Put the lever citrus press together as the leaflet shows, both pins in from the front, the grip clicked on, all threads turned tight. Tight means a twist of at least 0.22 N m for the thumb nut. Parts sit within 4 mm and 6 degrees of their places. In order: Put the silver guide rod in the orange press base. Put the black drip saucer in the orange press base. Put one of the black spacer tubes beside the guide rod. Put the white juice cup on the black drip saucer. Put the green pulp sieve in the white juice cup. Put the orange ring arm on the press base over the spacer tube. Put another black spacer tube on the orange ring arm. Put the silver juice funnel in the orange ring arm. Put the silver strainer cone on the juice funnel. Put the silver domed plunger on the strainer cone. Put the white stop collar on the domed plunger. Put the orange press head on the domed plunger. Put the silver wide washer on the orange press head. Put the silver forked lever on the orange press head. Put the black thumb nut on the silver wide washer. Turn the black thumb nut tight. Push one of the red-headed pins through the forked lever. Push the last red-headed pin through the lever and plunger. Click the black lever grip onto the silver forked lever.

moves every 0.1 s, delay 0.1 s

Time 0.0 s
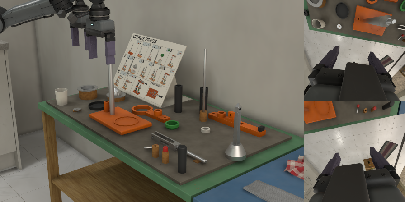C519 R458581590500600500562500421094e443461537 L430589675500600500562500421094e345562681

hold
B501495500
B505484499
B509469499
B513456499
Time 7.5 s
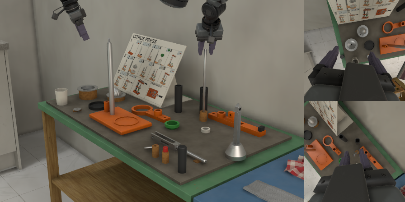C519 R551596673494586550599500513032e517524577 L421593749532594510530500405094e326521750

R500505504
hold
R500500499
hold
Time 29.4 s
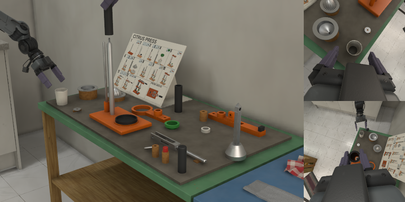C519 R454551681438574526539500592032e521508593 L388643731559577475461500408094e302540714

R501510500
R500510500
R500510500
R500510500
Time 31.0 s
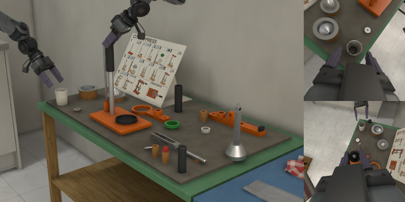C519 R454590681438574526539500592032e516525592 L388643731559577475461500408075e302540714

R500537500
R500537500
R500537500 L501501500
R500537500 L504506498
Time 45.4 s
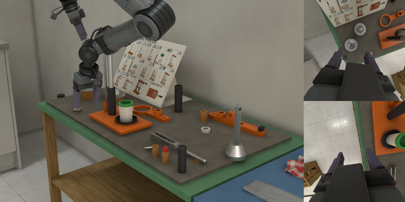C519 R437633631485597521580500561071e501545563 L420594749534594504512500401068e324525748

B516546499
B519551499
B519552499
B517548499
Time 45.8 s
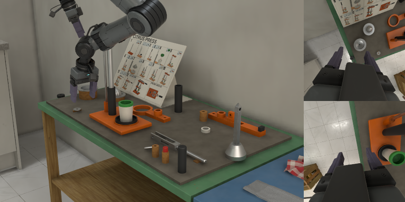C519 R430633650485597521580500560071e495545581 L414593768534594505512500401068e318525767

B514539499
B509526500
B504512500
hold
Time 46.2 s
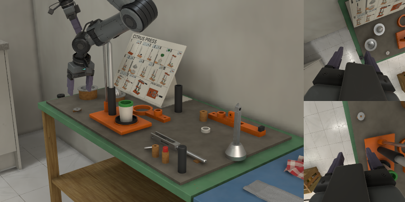C519 R425633669485597521580500560071e489545599 L409593787534594505512501401068e312525785

hold
hold
hold
hold
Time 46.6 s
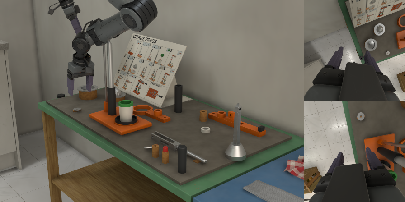C519 R425633668485597521580500560071e489545599 L409593786534594504512500401068e312525786

hold
R504498498500496500479
R510496495500490500500
R519493491501481500500
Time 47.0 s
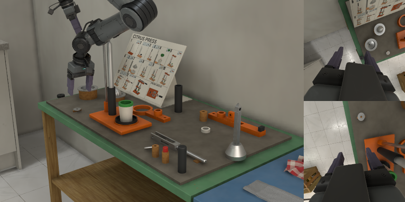C519 R425633668484597521578500562071e489544599 L409593786534594504512500401068e312525786

R526490487501473501500
R530488484500469501500
R531488484500468501500
R532488483500467502500
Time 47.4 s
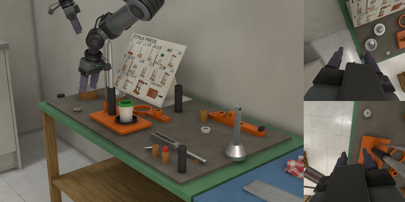C519 R436628663477596514550499587050e495534596 L409593786534594504512500401068e312525786

R533488483500467501500
R533489485500467501500e512478504
R530491487499467501500
R530492491499467501500
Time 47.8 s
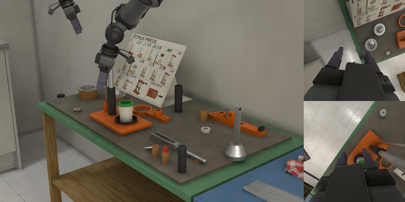C519 R450623655471596501501499600050e500524595 L409593786534594504512500401068e312525786

R529495494499467501500
R528498498499467501500
R526500502499467501500
R525503507499467501500e507495533
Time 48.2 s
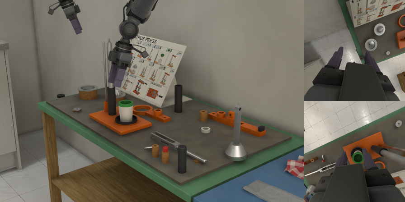C519 R463621652473595486452500588050e504520602 L409593786534594504512500401068e312525786

R524506511499467501500e508490542
R523508516499467500500e505493546
R521510519499467500500e500499545
R518514524499467500500e496503546
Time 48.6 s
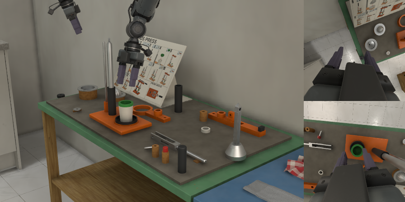C519 R474623657482595473415500553050e507517620 L409593787534594504512500401068e312525786

R518516529499467500500
R517518532499467500500
R516519534499467499500
R515520535499467499500
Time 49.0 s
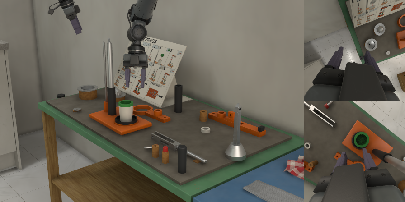C519 R482630669498594466400499505050e503519640 L409593787534594505512501401068e312525786

R515520535499467499500
R516520535499467499500
R516521533499469499500
R514524523500476499500e482515516
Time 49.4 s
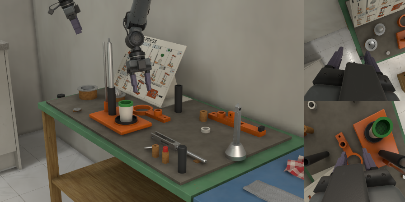C519 R489639685516593467410500456050e494522659 L409593787534594505512501401068e312525786

R512526511500485500500e487522502
R508522501500493500500e492519495
R504514497e496513494
R502508497
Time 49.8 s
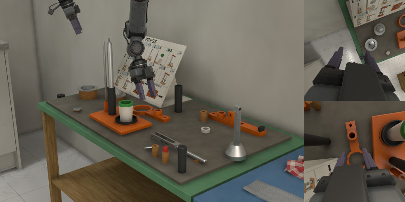C519 R494649691524593471425500434050e488530663 L409593786534594504512500401068e312525786

R501505498
R501503499
hold
hold
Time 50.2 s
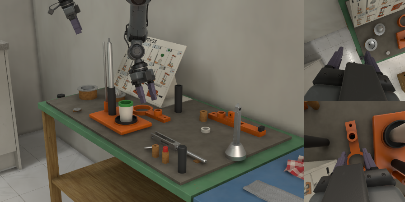C519 R495652690525593472425500434050e487532662 L409593787534594504512500401068e312525786

hold
hold
R501505499
R502510497
R503516494
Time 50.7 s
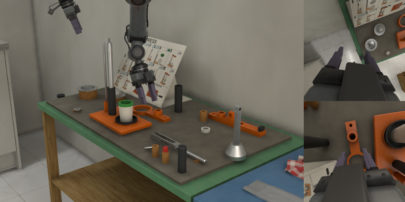C519 R496653690525593472424500434050e487533662 L409593787534594504512500401068e312525786

R505520493e492515495
R505520494e491517493
R504517495
R504513496
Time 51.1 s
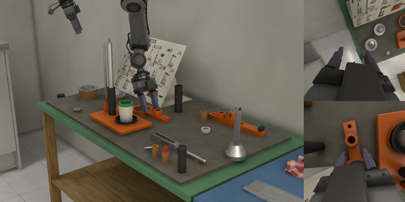C519 R497662687524593472424500435050e483539661 L409593786534594504512500401068e312525786

R503509498
R501505499
hold
hold
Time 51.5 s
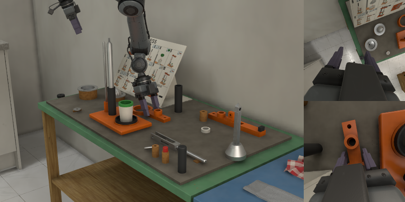C519 R498665686525593472425500434050e480542661 L409593787534594504512500401068e312525786

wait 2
R500500500500500500460
R500500500500500500460
R500500500500500500460
hold
R500500500500500500462
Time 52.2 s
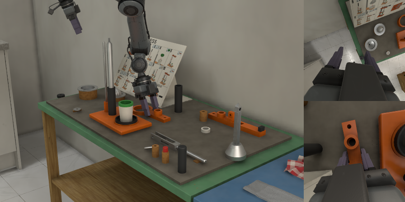C519 R498665686525593472425500434038e480542661 L409593787534594504512500401068e312525786

hold
R500499500
R500493500
R500485500
R502471500
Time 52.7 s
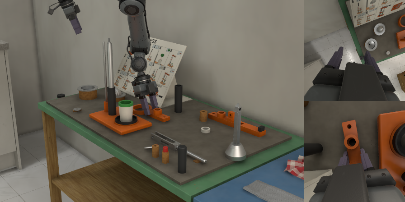C519 R498663686525593472425500434038e482541660 L409593787534594504512500401068e312525786

R501458500
R501447501
R501443500
R500446500
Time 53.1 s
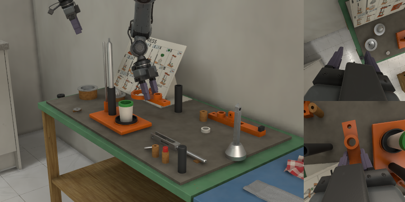C519 R498644686525593473425501434038e493530656 L409593787534594504512500401068e312525786

R500454500e516469494
R500467500e510473501
R501480500e505482502
R500491500e502492500
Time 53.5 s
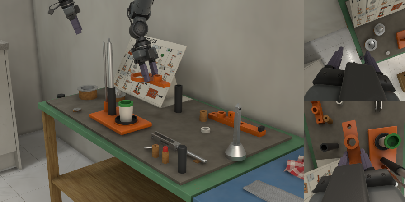C519 R498626686525593472425501434038e500516653 L409593787534594504512500401068e312525786

R500497500e501498499
Re500499501
hold
R500499501
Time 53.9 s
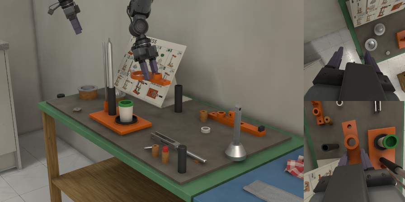C519 R498625686525593472425500434038e501514653 L409593786534594504512500401068e312525786

B500499500
B497493500
B491482500
B485470500
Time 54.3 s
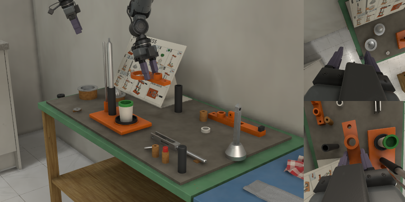C519 R499625685525593472425500434038e501514652 L409593785534594505512501401068e313525785

B480460500
B477453500
B475448500
B474446500
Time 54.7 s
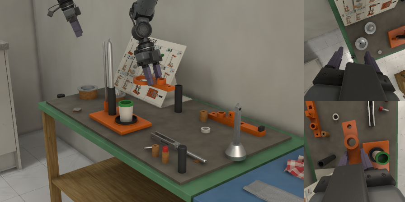C519 R503625664525593472425500434038e504514634 L413593764534594504512500401068e316525767

B474447500
B476452500
B480459499
B484468499
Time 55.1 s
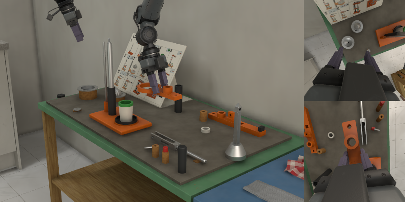C519 R508625638525593472424500434038e509514608 L418593739534594504512500401068e321525741

B490480500
B496492501
hold
hold
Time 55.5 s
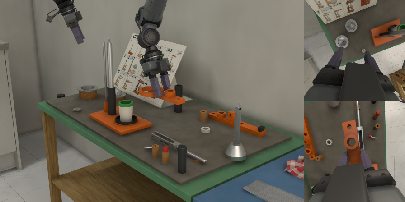C519 R509625630525593472425500434038e511514597 L420593731534594504512500401068e323525730

hold
hold
hold
hold
R497496498502505501500 L499505503500498500465
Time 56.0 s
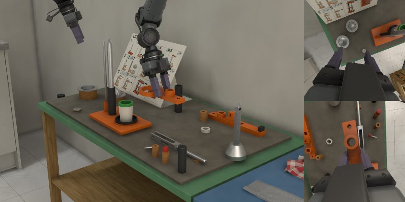C519 R509625631525593472425500434038e511514598 L420593731534594504512500401068e323525731

R494492495504510503500e508490488 L498512507500496500500
R490487490507518505500e513484477 L495522512500492500500
R487482486510525505500e516485463 L492532518500488500500
R485480485511529505500e515489454 L490542522500486500500
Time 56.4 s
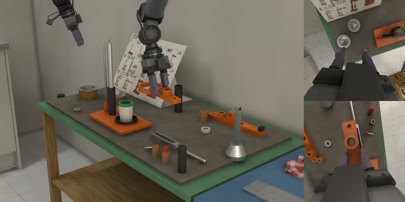C519 R506622629516595475415501447038e515511592 L418599735533594507519500402046e322526729

R484480485510530505500e511494453 L488548526500484500500
R484480487509531504500e507495458 L487550529501482500500
R485481489508532504500e505494459 L487550529501482500500
R486481490506532504500 L489549526501483499500
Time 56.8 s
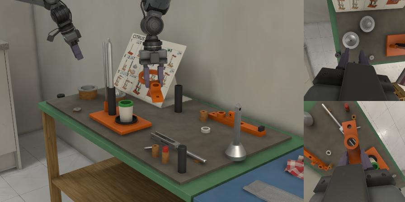C519 R499613622501599487400500491038e520507572 L414619746531594514542500409033e320533724

R486481492504532503500 L492545523501486499500
R486482496503532504500 L497538517501491500500
R486483500502532505500 L503528511501495500500
R486483503500532505500 L505518506
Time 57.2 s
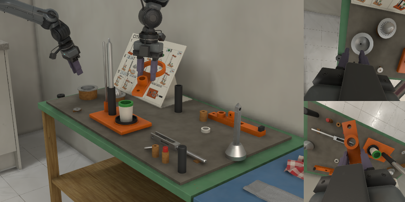C519 R493605619491600497408493540038e520506558 L410639755527594520559500419033e324544718

R486483508499532506500 L503511504
R485483513499532507500 L502506503500500500500
R485482516499532507500e500498502 L502504501
R485482520499531507500e501496505
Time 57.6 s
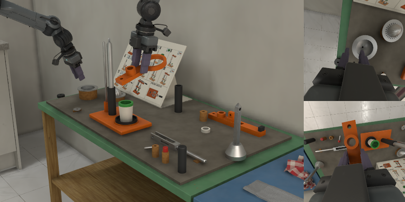C519 R486598622482598503440487579038e520506554 L411645758527594521561500420033e328547717

R484482524499531507500 L500501500
R483481529499531507500
R483481531498531506500
R483481535498531506500
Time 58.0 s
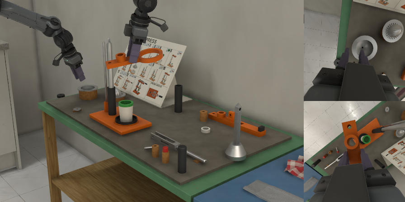C519 R479590633476596512485484598038e520505557 L412645758527594521560501420033e328548717

R483480537498531507500
R482479540498531507500
R481478542498531506500
R481478543497531506500e497496537
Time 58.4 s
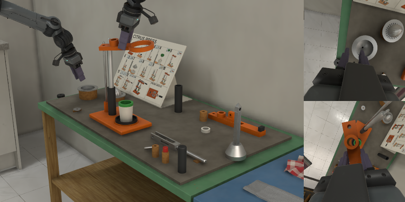C519 R471581649474594521533488594038e520507569 L412645757527594521560501420033e328548717

R482479543497531507500e495495538
R485484537497526506500e493497535 L501500500
R488490529498520505500
R493499518499513503500
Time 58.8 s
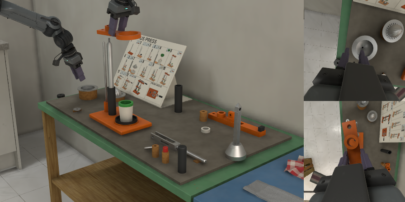C519 R464573667477593528572497570038e518505586 L412645758527594521560501420033e328548717

R496506508500506502500
R499507503
R500504500
R500502500
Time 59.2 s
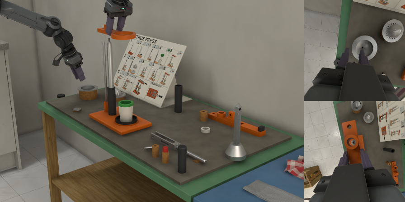C519 R461575673477593530580500560038e516508590 L412645757527594521560500420033e328548717

hold
hold
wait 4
L501500501
hold
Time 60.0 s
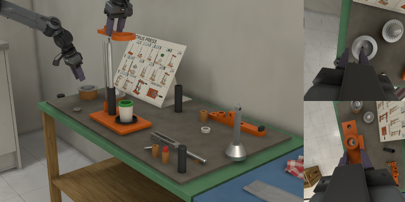C519 R461575673477593530580500561038e516508590 L412645758527594521560500420033e328548717

hold
hold
R501504500500501500500
R501508500500501499500
R500509500
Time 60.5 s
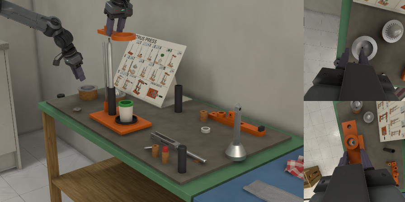C519 R462576673477593530580500560038e516508590 L412645758527594521560500420033e329548717

R500508500
R501509500
R501509500
R500509500
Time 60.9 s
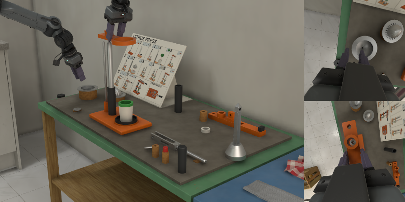C519 R462580673478593530580499560038e515511590 L412645758527594521560500420033e328548717

R500509500
R500508500
R500508500
R501509500
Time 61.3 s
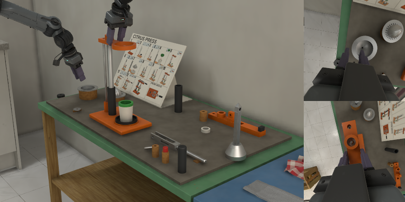C519 R462584673478593530580500560038e515513589 L412645758527594521560500420033e328548717

R501510500
R501515500
R501522500
R501525500
